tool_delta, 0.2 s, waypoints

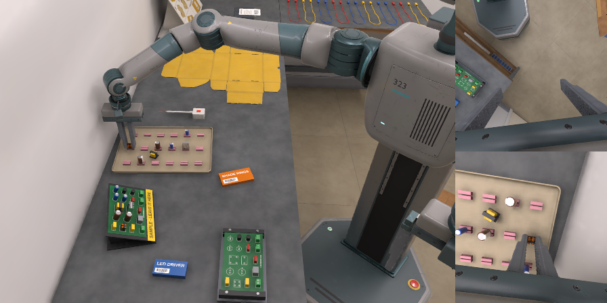R -346 960 1066, 0 100 0, -100 0 0, 17. L 348 630 338, 0 100 0, 73 0 -69, 128. Base. Camera 992, 0 68 73, 100 -1 0

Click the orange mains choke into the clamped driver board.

R502498461500500500483 L501500500500500500500 B500500500
